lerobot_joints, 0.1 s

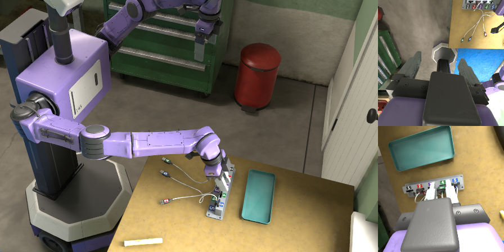R joints 105 10 72 45 -56 -80 47, 733 -97 104, 40 7 -91, 17 -98 0, 25. L joints 149 -3 18 33 62 -159 83, 521 155 424, 0 0 -100, 0 -100 0, 94. Torso joints 568. Camera 959 -1032 1407, -25 63 -73, 90 43 6
{"right_j1.pos": 104.6, "right_j2.pos": 9.9, "right_j3.pos": 71.8, "right_j4.pos": 45.0, "right_j5.pos": -56.1, "right_j6.pos": -79.8, "right_j7.pos": 47.4, "right_grip.pos": 26, "left_j1.pos": 149.0, "left_j2.pos": -3.3, "left_j3.pos": 18.1, "left_j4.pos": 32.6, "left_j5.pos": 62.0, "left_j6.pos": -158.5, "left_j7.pos": 83.2, "left_grip.pos": 100, "t1.pos": 568.0}

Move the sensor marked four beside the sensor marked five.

{"right_j1.pos": 103.5, "right_j2.pos": 11.1, "right_j3.pos": 72.9, "right_j4.pos": 46.6, "right_j5.pos": -58.2, "right_j6.pos": -79.3, "right_j7.pos": 48.1, "right_grip.pos": 0, "left_j1.pos": 149.1, "left_j2.pos": -3.3, "left_j3.pos": 18.1, "left_j4.pos": 32.6, "left_j5.pos": 62.1, "left_j6.pos": -158.7, "left_j7.pos": 83.4, "left_grip.pos": 100, "t1.pos": 567.7}
